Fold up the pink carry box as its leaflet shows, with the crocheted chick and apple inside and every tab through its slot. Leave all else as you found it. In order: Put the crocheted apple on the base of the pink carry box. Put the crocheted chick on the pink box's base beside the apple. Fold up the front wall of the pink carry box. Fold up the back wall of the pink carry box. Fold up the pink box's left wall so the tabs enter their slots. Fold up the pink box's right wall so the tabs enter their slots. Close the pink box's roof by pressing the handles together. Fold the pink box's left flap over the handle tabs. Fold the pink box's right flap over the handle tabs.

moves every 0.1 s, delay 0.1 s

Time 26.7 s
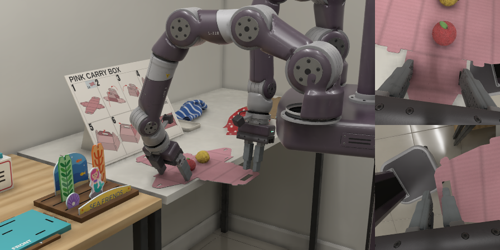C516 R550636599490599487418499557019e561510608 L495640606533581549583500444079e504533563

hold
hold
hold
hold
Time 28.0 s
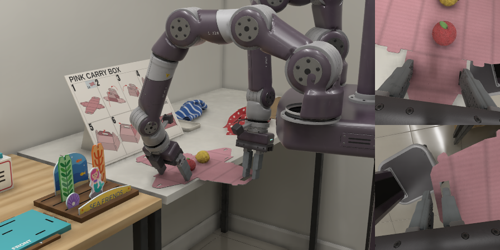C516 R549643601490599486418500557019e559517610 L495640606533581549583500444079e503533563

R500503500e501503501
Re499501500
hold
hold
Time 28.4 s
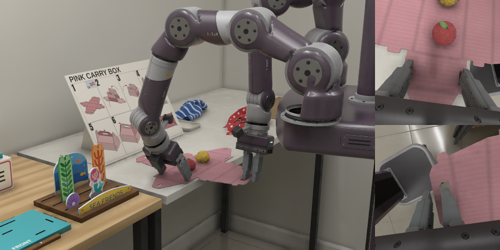C516 R549644601490599486418500557019e559518610 L495640606533581549583500444079e503533563

R500500500500500500488
hold
hold
hold
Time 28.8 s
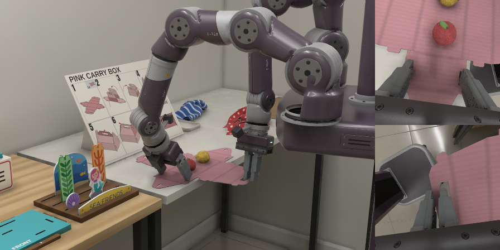C516 R549644601490598486418499557011e559518610 L495640606533581549583500444080e503533563

R499498500499500499496
R498490501495500495504
R497481501491500490500
R495477502488501489500
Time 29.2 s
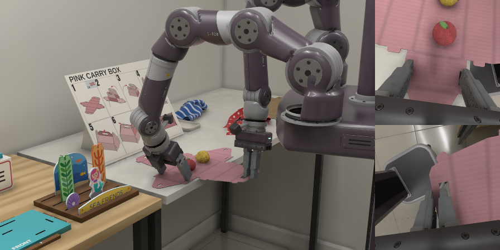C516 R549641601496598481417507556011e554516612 L495640606532581549583500444080e503533563

R493477503488502489500
R492477504487502490500
R490477505487502490500
R488476507487503490500
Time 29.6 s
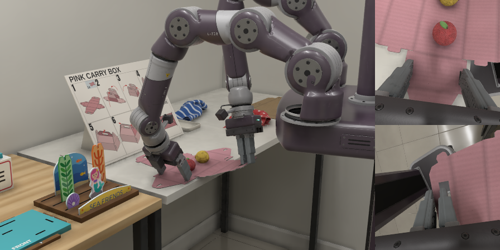C516 R547630602516591461423536552011e536508626 L495640606532581549583501445080e503532563

R486475509488503491500
R482473511490503493500
R481475513492503495510
R487485509496503498505
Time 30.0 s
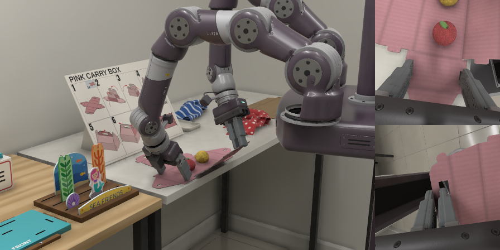C516 R541620606525581447430553547013e537505634 L495640606532581549583500445080e503532563

R495496503500502501540
R500506499504501508540
R502513497508500514540
R504515498510500515538
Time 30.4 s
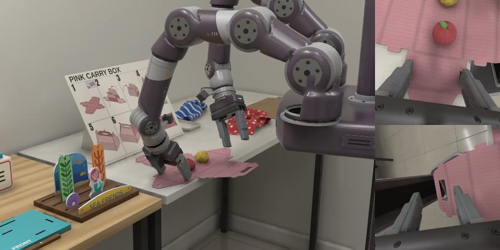C516 R540620608519583448427547550056e539503636 L495640606532581549583500445080e503532563

R505514499510500515500
R505514499510500515500
R505514499510500515500
R504514499510500516500
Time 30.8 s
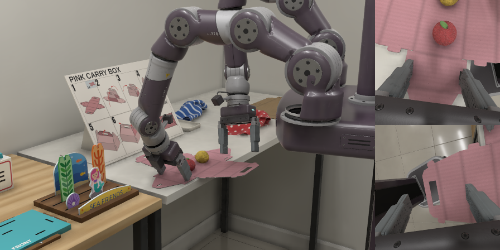C516 R542626607499592462419522555092e540503631 L495640606532581549583500445080e503532563

R504516500510500516500
R504522503509501516500
R504527506508501515500
R502521507506500510500
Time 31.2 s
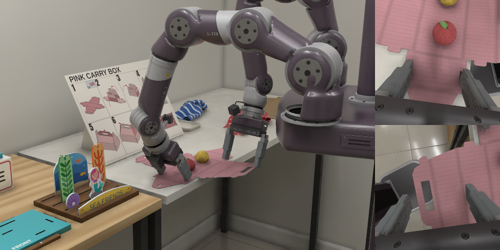C516 R543635608476594475418494557092e549510623 L495640606532581549583500445080e503532563

R498509507503500504500
R494489509501500502500
R491472511500500502500
R490466513500500503500
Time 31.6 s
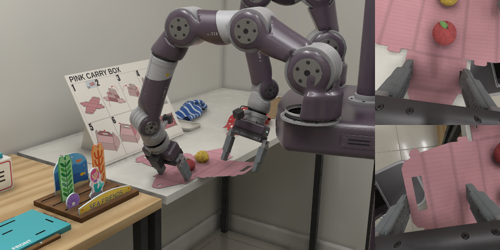C516 R541633612469593479418485556093e553511626 L495640606532581549584500445080e503532563

R486466514500500503500
R482469516499500503500
R479472518
R476475520498500501500
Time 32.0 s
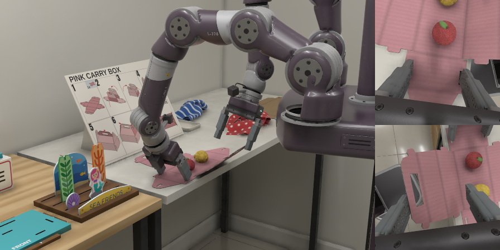C516 R536621617465591477418483555092e559500629 L495640606532581549584500445080e503532563

R474478521497500500500
R472482521497500499500
R471487521496500498500
R471491523496500497500
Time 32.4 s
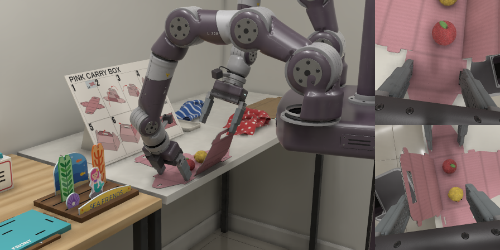C516 R524612626466590473418486556092e558492636 L495640606532581549584500445080e503532563

R474494525496500498500
R490498524495500500500
R510501520494500501500
R526507513495502503500
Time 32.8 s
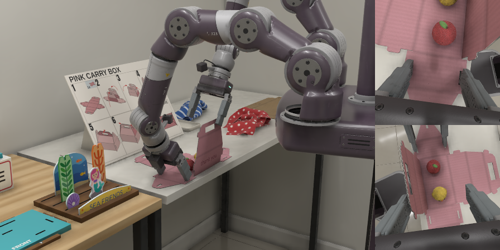C516 R519610638468588464418493556092e556493647 L495640606532581549584500445080e503532563

R536514506495505503500
R537519502496505503500
R534523501497505503500
R529530500498504502500
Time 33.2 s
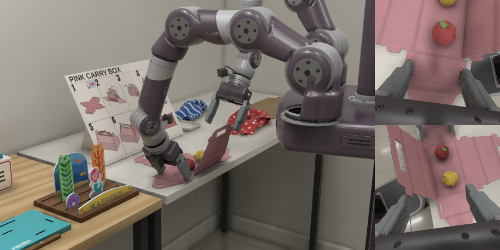C516 R532617639461584461422493562092e560498656 L495640606532581549584500445080e503532563

R525535499498504501500
R518539499499504500500
R511538498500503500500
R506524498
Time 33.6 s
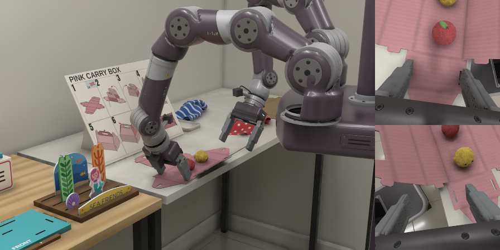C516 R542633639457582461426493567092e562514668 L495640606532581549584500445080e503532563

hold
hold
hold
R486501495500499500500
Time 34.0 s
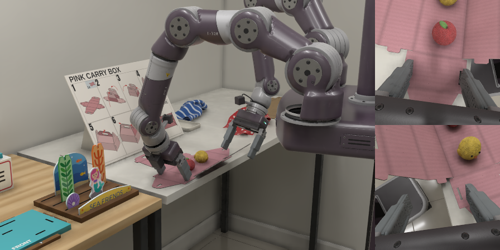C516 R543637639457582462426493567092e562521670 L495640606532581549584500445080e503532563

R474502491500498500500e474502484
R478501489e478501485
R488497491e489498489
R490487499e495487492 Le501506502
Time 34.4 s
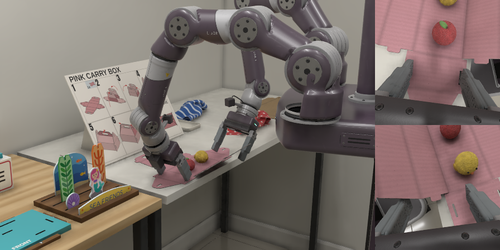C516 R535637635458582461425493566092e554521665 L495640606532581549584500445080e503532563

R486478506499500499500
R482477509
R478480511499499499500
R476485513498498498500
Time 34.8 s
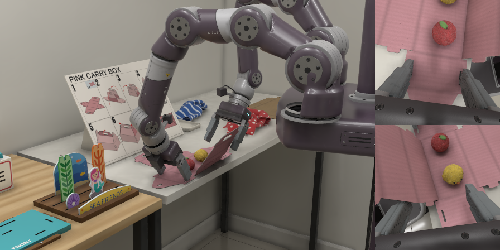C516 R527628639460582460425495565092e552511661 L495640606532581549584500445080e503532563

R474490515498498498500
R474497516498498498500
R474502516498499498500
R474508515499499499500
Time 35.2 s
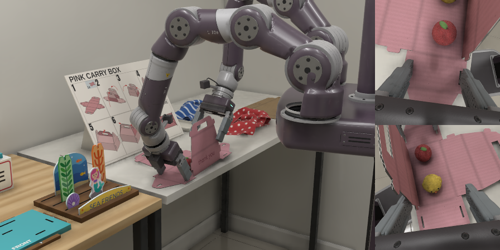C516 R516626646464582456422500563092e549511662 L495640606532581549584500445080e503532563

R476511514
R485508508
R495502502501500501500
hold
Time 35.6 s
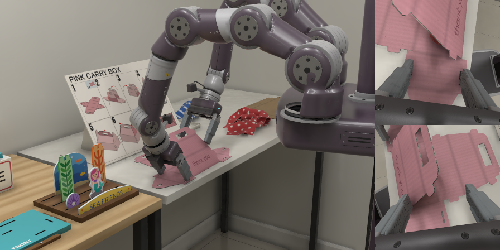C516 R509630650465582455422500562092e546516664 L495640606532581549584500445080e503532563

hold
hold
R511494495
R521488492
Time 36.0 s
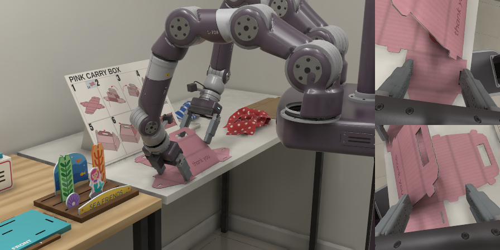C516 R510629650465582455422500562092e546516663 L495640606532581549584500445080e503532563

R526487494
R525489499500499499500
R519492505501498499500
R511493510503497499500
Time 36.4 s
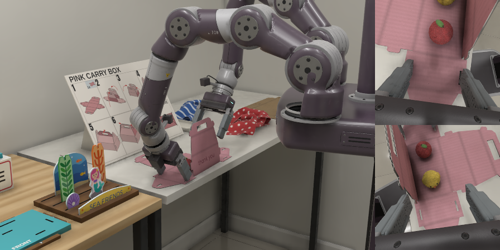C516 R521624649465583456421499561092e553508664 L495640606532581549584500445080e503532563

R493491514504497499500
R473490516506497499460
R460496508508498498460
R454501499509499498460
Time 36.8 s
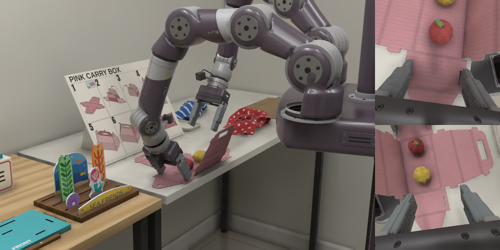C516 R514621655468586461419496558060e552506663 L495640606532581549584500445080e503532563

R453503495510499499467
R452503494510500499500
R452504495510500499500
R454506496509500498500
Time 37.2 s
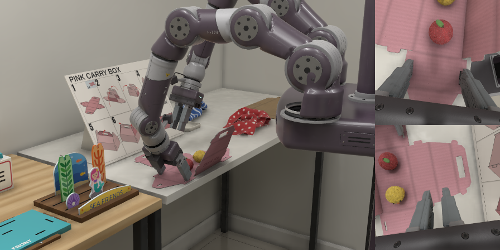C516 R493623653471592473418491556019e542509653 L495640606532581549584500445080e503532563

R457512497508500495500
R460519498506500492500
R463526499505500490500
R469529501504501488500
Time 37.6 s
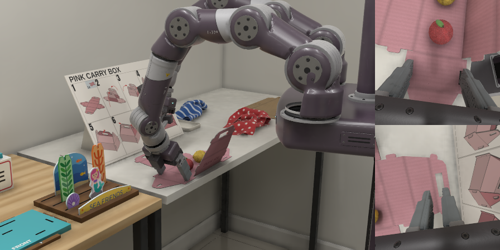C516 R473631652484597483416495554019e528525646 L495640606532581549584500445080e503532563

R483520502503501492500
hold
hold
hold
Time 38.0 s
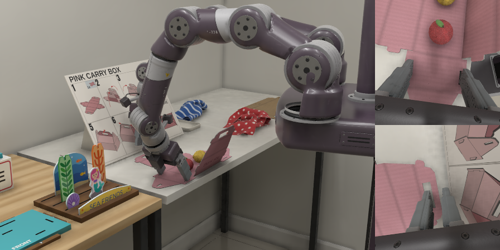C516 R469636653491599486416500555019e525535644 L495640606532581549584500445080e503532563

R500500499
hold
hold
R501500499
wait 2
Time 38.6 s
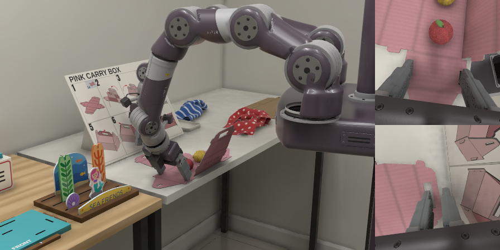C516 R469636653490599486416500555019e525535644 L495640606532581549584500445080e503532563

hold
R503511500
R505521500
R504519500
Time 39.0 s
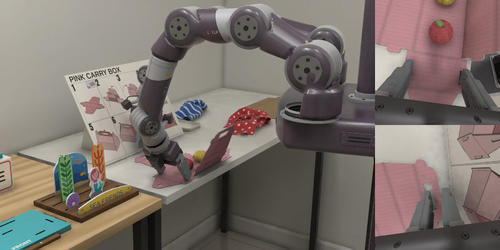C516 R470640653491599486416500555019e525536644 L495640606532581549584500445080e503532563

R501511500
R500506500
R500504500
hold
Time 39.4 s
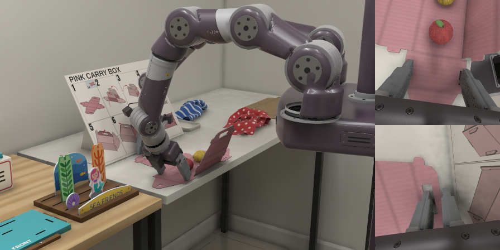C516 R470644653491599486416500555019e525541645 L495640606532581549584500445080e503532563

R501505500500500500488
hold
hold
hold
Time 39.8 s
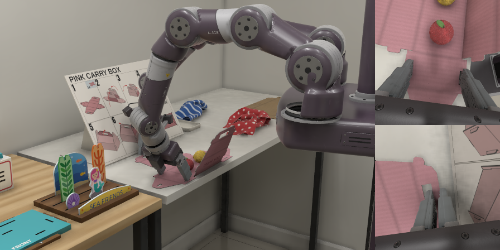C516 R470644653491599486416500555011e525541645 L495640606532581549583500445080e503532563

R500503499500500501500
R500495498501500508500
R501484497502499515504
R503475496502499517500
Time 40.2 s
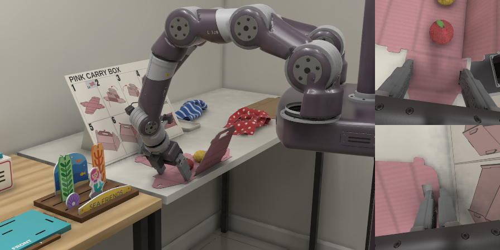C516 R470641653479597488417488554011e526533645 L495640606532581549584500445080e503532563

R506474495502499517500
R508477495502498515500
R510481495501498512500
R511481494501497512500
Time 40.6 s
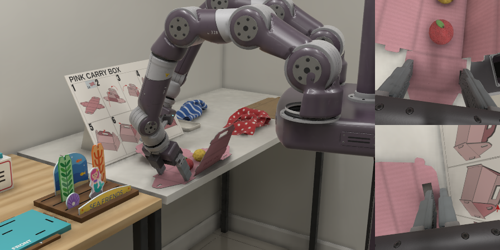C516 R472632652458590491421468552011e531522644 L495640606532581548583500444080e503532563

R514479492501497515500
R517476489501496515500
R521474486500496513500e533486493
R519479487499496509510
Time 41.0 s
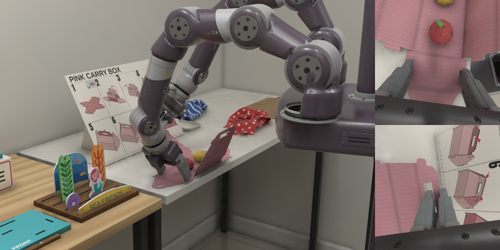C516 R477621649439579492428449547011e545518641 L495640606532581548583500444080e503532563

R511491491498497504505
R503498496
hold
R500503500498500496540
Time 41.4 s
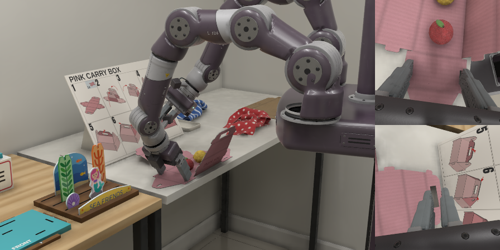C516 R481617646434575489430445546016e551514639 L495640606532581548583500444080e503532563

R498509501496501489540
R497514503494501484540
R497516504494501483536
R497516504494501483500
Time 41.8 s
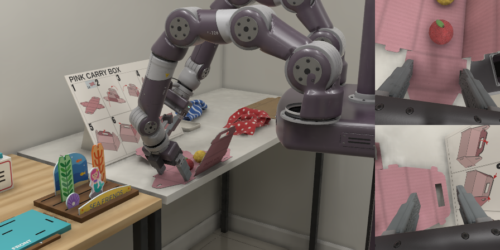C516 R480623647451585483421465550092e541514644 L495640606532581548583500444080e503532563

R496514503493501483500
R496514504493501483500
R497514504494502483500
R499518505494502483500
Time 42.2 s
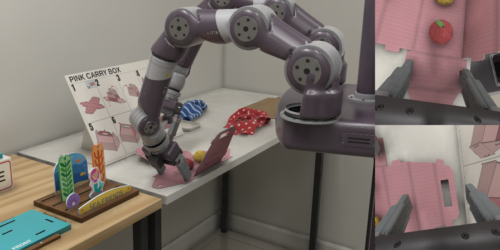C516 R478630649474593474416492554092e532521648 L495640606532581548583500444080e504532563

R502525506492501484500
R505526505493501487500
R507517501496500493500
R508501498498500498500
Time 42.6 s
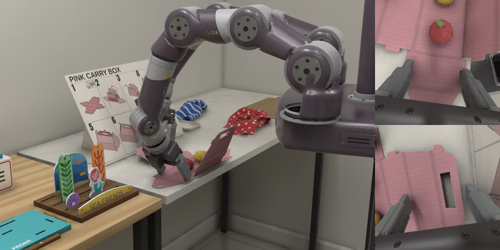C516 R480639651492593465417513555092e529534651 L495640606532581548583500444080e504532563

R511481496498500500500
R515467495497500500500
R518465494497500499500
R521467492497501499500
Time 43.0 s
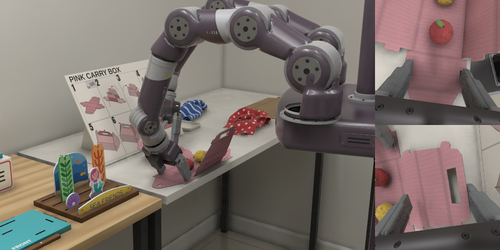C516 R486628649492592462417515554092e532523652 L495640606533581548582500443080e503532563

R524470489497501499500
R526473487498500500500
R528476485498500502500
R529480484499500503500
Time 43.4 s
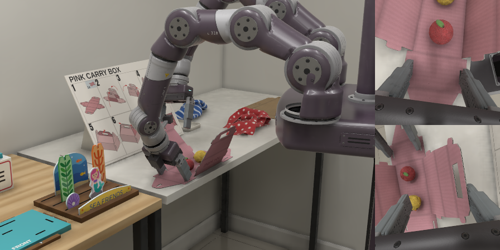C516 R497616643489591459418515555092e540508649 L495640606533581548582500443080e503532563

R530485483499500503500
R532489482500500503500
R534493483500500503500
R530496491499500504500
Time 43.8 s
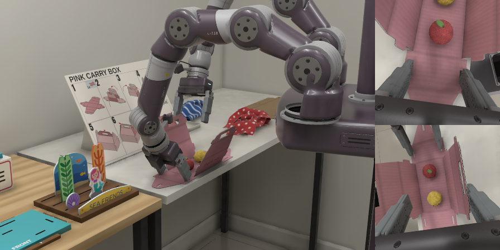C516 R508611637484590460417510555092e546499646 L495640606533581548582500443080e503532563

R521499507497500505500
R510504522495499504500
R499509533495497503500
R492514538496496502500
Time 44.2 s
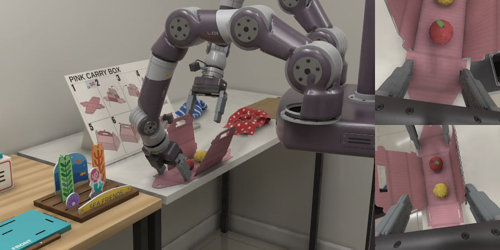C516 R515612644478586454415507553092e552499654 L495640606533581548582500443080e503532563

R490519537496495502500
R490525532497495502500
R490532526498496502500
R491537520498496501500
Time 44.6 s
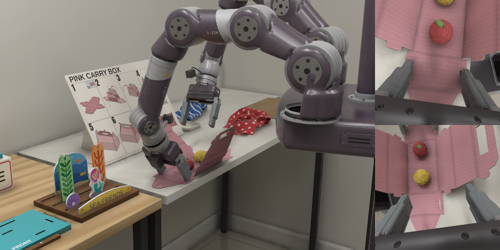C516 R512621657479583448412507547092e549510664 L495640606533581548582500443080e503532563

R492541514499497501500
R494535507500498501500
R497518502
hold
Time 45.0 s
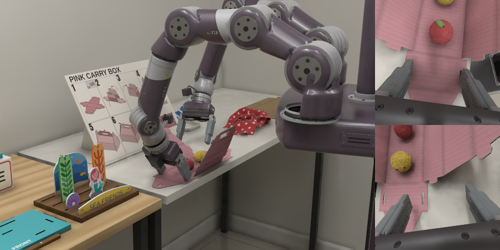C516 R509637663481581445410507542092e545529671 L495640606533581548582500443080e503532563

hold
hold
hold
R499499499
hold
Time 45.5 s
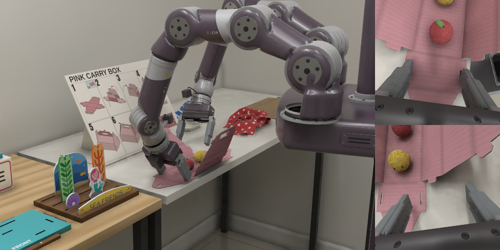C516 R509637662480581445410507543092e545529671 L495640606533581548582500443080e503532563

hold
R500499500
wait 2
R500500485
R499501472501501500500
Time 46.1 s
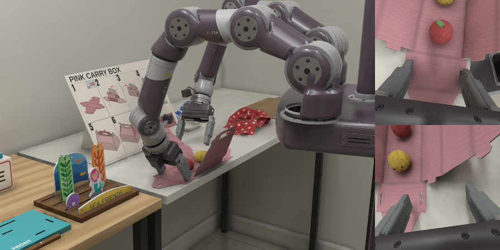C516 R509637660480581445410507543092e544528670 L495640606533582548582500443080e503532563

R497500476
R496497485500500500500
R504488489498498501500
R514478490497496502500
